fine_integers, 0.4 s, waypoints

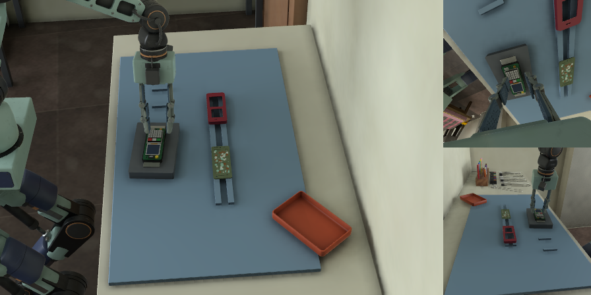R 453 -12 86, -1 -26 -97, 100 -5 0, 41. Camera 611 -1369 1319, 0 72 -70, 100 -2 -2
45271,-1164,8646,21403,20293,-2779,4120

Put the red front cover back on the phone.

56867,8550,8131,21723,22003,-729,6324
